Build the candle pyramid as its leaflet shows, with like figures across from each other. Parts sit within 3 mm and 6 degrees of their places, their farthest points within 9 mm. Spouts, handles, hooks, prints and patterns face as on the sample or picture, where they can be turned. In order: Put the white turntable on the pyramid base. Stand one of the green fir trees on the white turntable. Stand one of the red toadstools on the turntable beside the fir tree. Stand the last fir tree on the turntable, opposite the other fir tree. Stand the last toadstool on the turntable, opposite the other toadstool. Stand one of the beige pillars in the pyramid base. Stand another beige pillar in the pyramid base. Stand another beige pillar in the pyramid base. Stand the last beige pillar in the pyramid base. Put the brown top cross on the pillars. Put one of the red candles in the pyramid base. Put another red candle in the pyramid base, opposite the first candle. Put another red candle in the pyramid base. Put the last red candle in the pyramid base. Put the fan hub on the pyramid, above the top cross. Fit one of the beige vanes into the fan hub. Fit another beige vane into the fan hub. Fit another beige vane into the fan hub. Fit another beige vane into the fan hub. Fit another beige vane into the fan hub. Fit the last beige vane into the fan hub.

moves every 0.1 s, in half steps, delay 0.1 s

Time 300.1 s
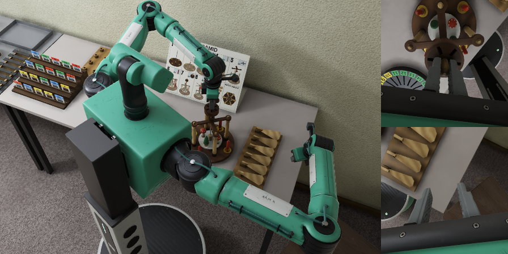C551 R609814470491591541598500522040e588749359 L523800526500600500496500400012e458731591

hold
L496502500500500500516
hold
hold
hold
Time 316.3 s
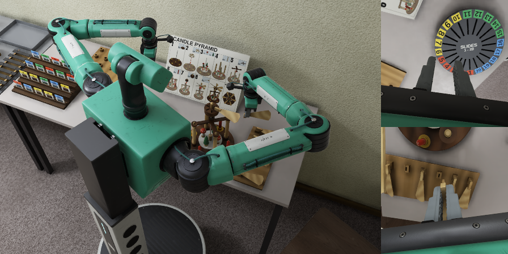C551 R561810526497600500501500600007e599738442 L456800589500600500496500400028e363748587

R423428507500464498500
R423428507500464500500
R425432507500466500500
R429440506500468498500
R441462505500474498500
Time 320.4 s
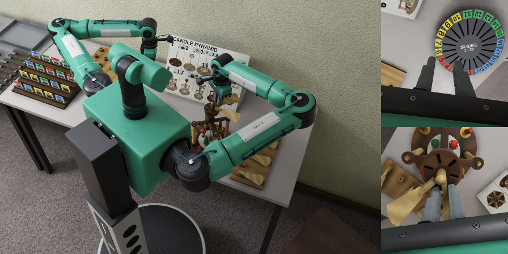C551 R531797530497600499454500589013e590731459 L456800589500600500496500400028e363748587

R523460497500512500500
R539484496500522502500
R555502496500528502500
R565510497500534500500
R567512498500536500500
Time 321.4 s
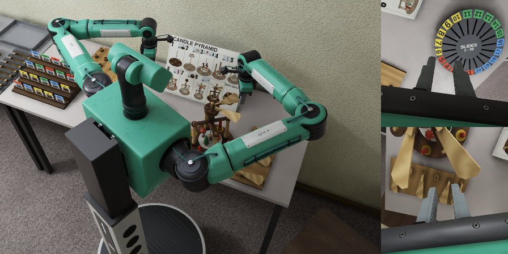C551 R559794530495600500504500600023e597732443 L456800589500600500496500400028e363748587

R567548498502536500500
R563566499502534500500
R553582496500528500500
R541592497500522500500e506544499
R530598497502516500500e504546504
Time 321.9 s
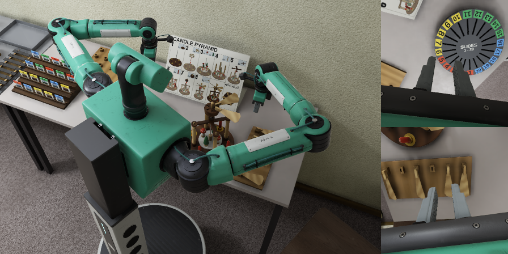C551 R575812530494600502534500594023e600742440 L456800589500600500496500400028e363748587

R519602496502510498500e501548510
R510602497500506498500
R504598498
R500582498
R498558496502500500500
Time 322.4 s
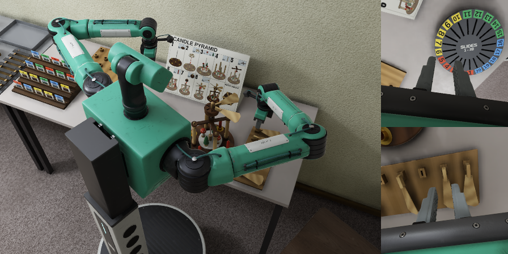C551 R579839530495600503541500591023e600755443 L456800589500600500496500400028e363748587

R500532496
R500512496
hold
R498498498
hold
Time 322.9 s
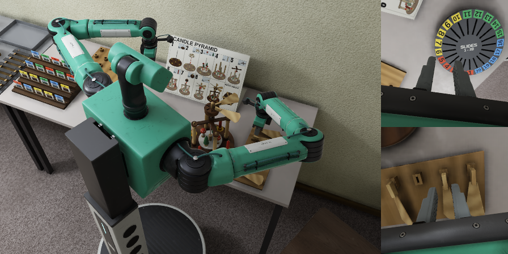C551 R579846530495600503541499591023e599757443 L456800589500600500496500400028e363748587

R498508498
R498524498
R498540498
R498550498
R498544498
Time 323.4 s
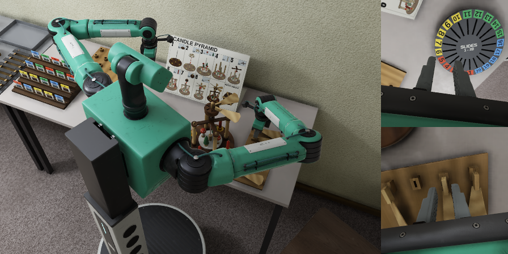C551 R579852530494600503541499591023e599760444 L456800589500600500496500400028e363748587

R498528498
R500512498
hold
hold
R500498498500500500477
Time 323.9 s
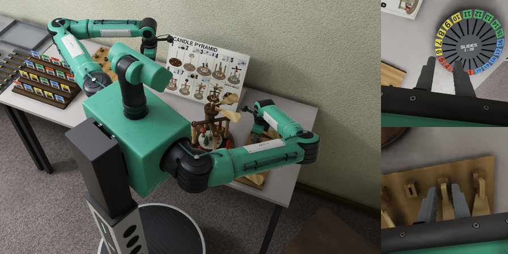C551 R579858530495600503541499591023e598764445 L456800589500600500496500400028e363748587

hold
hold
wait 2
R498494496
R498486498
R500474498e502482502
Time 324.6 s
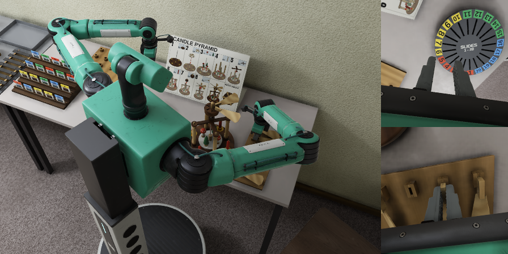C551 R579857530495600503541499591007e598764445 L456800589500600500496500400028e363748587

R500458498
R500434498
R500416498
R496400498500504502500
R491392495500508500500
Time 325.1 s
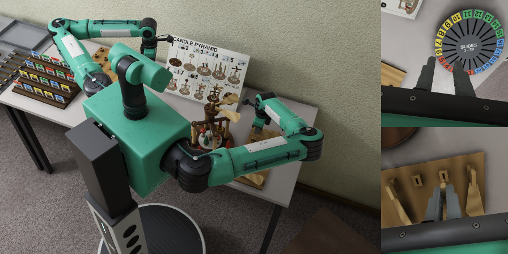C551 R578841530495600504541499591007e600754442 L456800589500600500496500400028e363748587

R483388494498512500500
R475390493498516500500e499442494
R465394492498522500500e496440496
R453400489498528498500e494444497
R445412488498534498500e492448503
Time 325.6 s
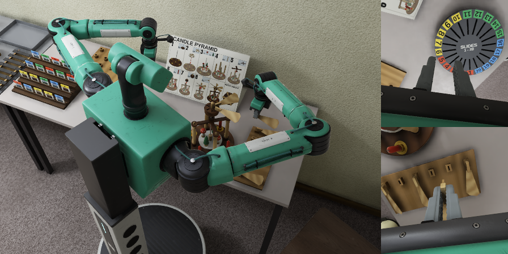C551 R573815529495600504553499585007e600741439 L456800589500600500496500400028e363748587

R441422487498538500500e489452507
R439434487498538500500e487452511
R437442485498538498500
R437444485498540498500
R437444485498540500500
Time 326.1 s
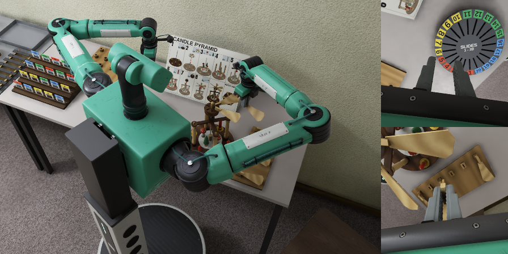C551 R555793526499600503580499559007e596724442 L456800589500600500496500400028e363748587

R439444485498538500500
R439444485498538500500
R439444485498538500500
R439446485498540500500
R437454487498540500500
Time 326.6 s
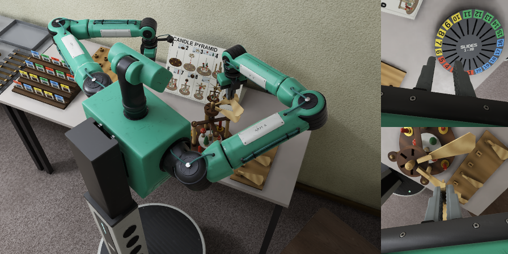C551 R540780523500600502595499531007e591715445 L456800589500600500496500400028e363748587

R439468487498536500500e469458523
R451498486498530500500
R463528488498524502500
R477564491498516502500
R487584494500510500500
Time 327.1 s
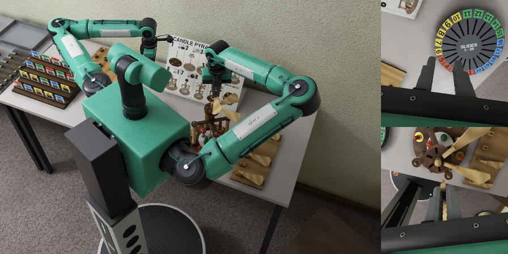C551 R525778520500600500600500499007e585708452 L456800589500600500496500400028e363748587

R493576495
R496552496
R498524496
R500506496
hold
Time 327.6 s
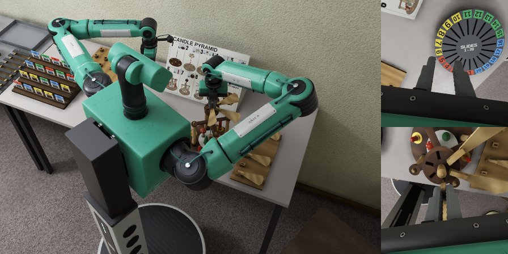C551 R524793520501600500600499496007e586714456 L456800589500600500496500400028e363748587

hold
hold
R500502498502498500500
R500506496504498500500
R500510496506498501500
R500510498e502502498
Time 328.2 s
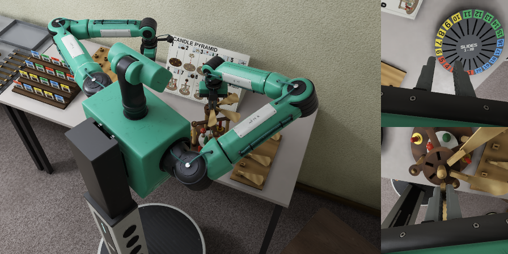C551 R524794520500600501600500497007e586714455 L456800589500600500496500400028e363748587

R500510498504500500500
R498510496
R498510496
R500510496
R500510498
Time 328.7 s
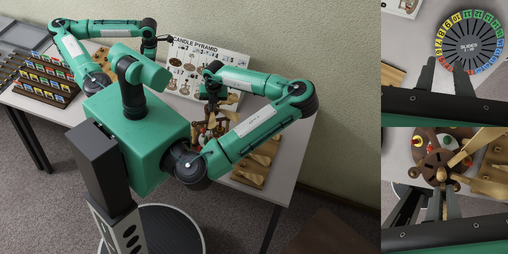C551 R524797520500600504600500497007e587715455 L456800589500600500496500400028e363748587

R498512496500502500500
R498514496
R498516496498502500500
R498516498
R500514498
